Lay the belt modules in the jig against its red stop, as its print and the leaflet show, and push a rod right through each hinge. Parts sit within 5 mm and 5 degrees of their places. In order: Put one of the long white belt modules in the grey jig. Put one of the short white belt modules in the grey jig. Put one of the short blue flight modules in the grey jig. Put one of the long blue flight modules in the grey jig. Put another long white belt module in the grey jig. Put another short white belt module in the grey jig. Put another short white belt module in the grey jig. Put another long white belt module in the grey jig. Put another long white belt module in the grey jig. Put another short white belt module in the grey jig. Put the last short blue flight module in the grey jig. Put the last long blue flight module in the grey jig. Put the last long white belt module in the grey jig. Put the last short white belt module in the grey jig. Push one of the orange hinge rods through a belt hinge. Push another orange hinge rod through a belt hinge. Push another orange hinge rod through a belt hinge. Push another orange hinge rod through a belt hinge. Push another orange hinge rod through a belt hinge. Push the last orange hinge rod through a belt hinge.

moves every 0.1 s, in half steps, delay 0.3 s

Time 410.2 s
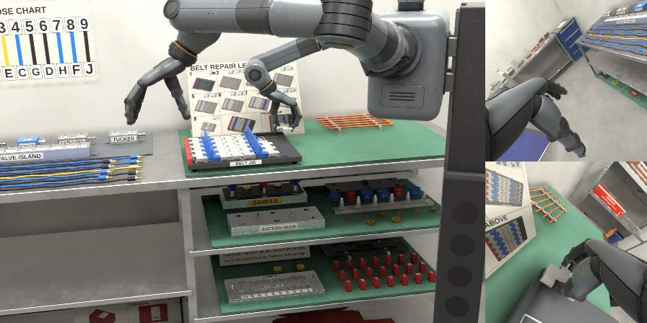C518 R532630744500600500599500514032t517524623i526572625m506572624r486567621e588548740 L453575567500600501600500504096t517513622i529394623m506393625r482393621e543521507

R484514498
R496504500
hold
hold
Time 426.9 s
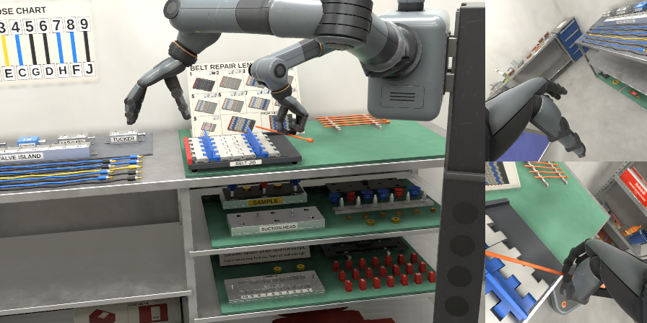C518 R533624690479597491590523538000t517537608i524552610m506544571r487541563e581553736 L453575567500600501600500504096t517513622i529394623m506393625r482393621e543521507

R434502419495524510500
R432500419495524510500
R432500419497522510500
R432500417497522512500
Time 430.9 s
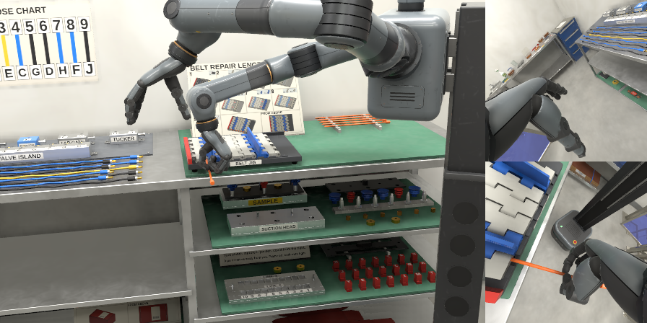C518 R472640656456590505589544486000t517537608i524552609m506544568r487541560e545564686 L453575567500600501600500504096t517513622i529394623m506393625r482393621e543521507

R494498536i500497498
R496500520t500501500i500499500
R499500506t500499500i500501500
Rt500498500i500501500
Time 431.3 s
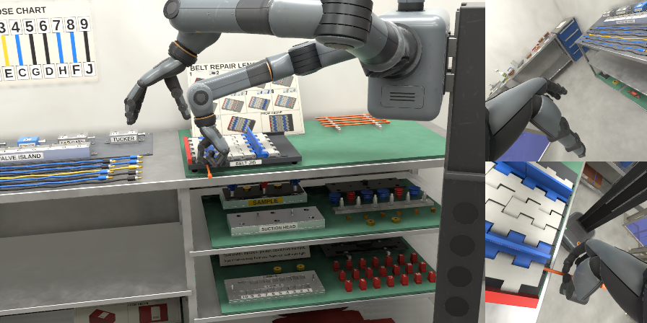C518 R470640669457590505589544486000t517537608i524552609m506544567r487541560e546564691 L453575567500600501600500504096t517513622i529394623m506393625r482393621e543521507

Rt500497500i500502500
R500500500t500497500i500503500
Rt500493500i501509500m500500503r500500502
Ri501509500m500500505r500499504
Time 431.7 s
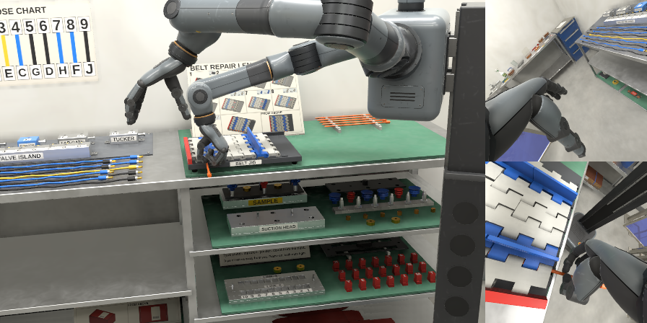C518 R469640671456590506589544486000t517536608i524553609m506544567r487541560e546563691 L453575567500600501600500504096t517513622i529394623m506393625r482393621e543521507

Rt500497500m500500506r500499505
hold
R500500498m500500503r500500502
R502500482i500500499r500500501
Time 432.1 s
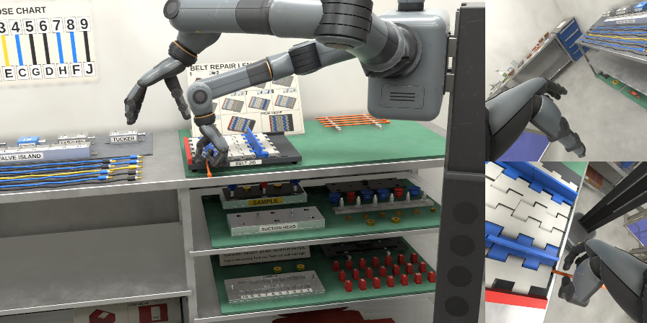C518 R469640671456590506589544486006t517530608i525561609m506544570r487541562e546563691 L453575567500600501600500504096t517513622i529394623m506393625r482393621e543521507

R506500462r500500501
R508500439
R510500425
R513502411
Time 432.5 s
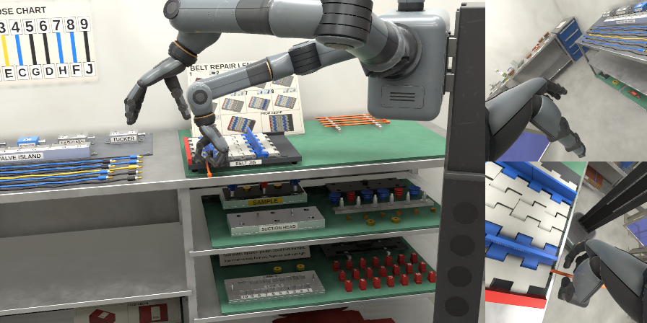C518 R469640671456590506589544486007t517530608i525563610m506544574r487540566e546563691 L453575567500600501600500504096t517513622i529394623m506393625r482393621e543521507

R514502403
R513502413
R511502429
R506502458
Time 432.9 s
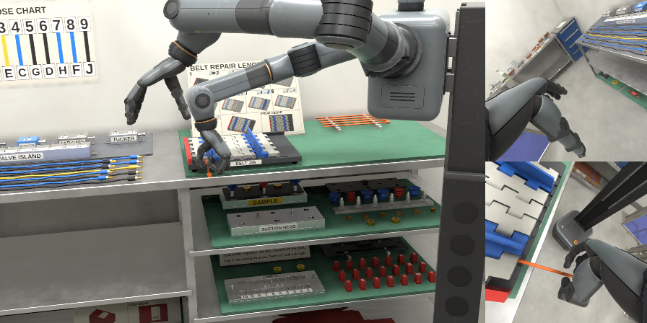C518 R472640654456590506589544486007t517530608i525563609m506544575r487540566e545564685 L453575567500600501600500504096t517513622i529394623m506393625r482393621e543521507

hold
hold
hold
R509510507
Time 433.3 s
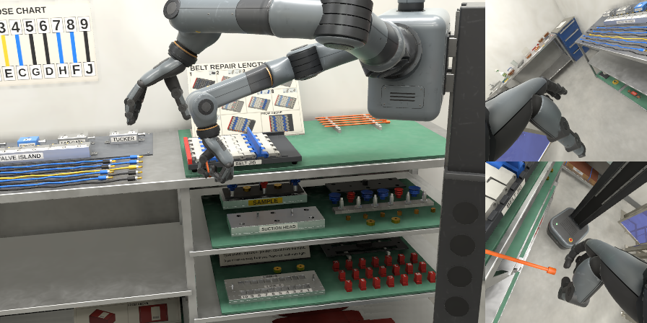C518 R474641638456590506589544486007t517530608i525563609m506544575r487540566e544564676 L453575566500600501600500504096t517513622i529394623m506393625r482393621e543521507

R516518516
R511516529
R502506542
R494500556
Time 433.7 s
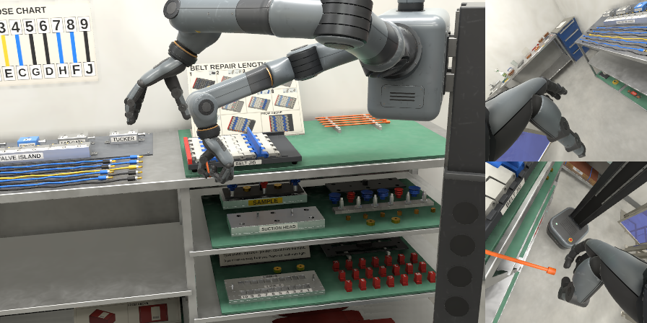C518 R474642639456590506589544486007t517530608i525563609m506544575r487540566e544565677 L453575567500600501600500504096t517513622i529394623m506393625r482393621e543521507

R491498565
R488498577
R489498585
R490498581
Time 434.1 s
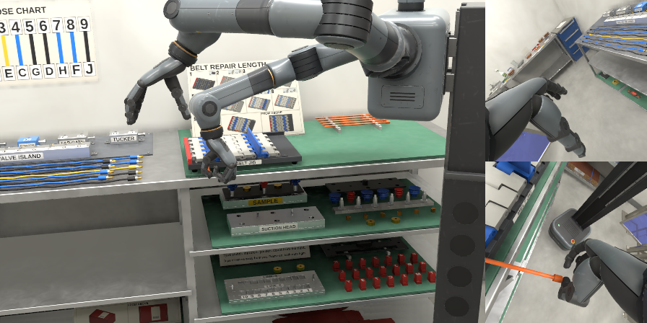C518 R475644648456590506589544486007t517530608i525563609m506544575r487540566e545566684 L453575567500600501600500504096t517513622i529394623m506393625r482393621e543521507

R491498569
R493498552
R497498534
R498500516
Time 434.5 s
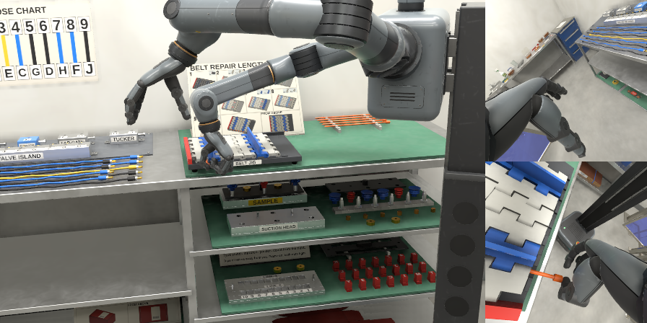C518 R473643665456590505589544486007t517530608i525563609m506544575r487540566e547565692 L453575567500600501600500504096t517513622i529394623m506393625r482393621e543521507

hold
R500500500
hold
R500496498
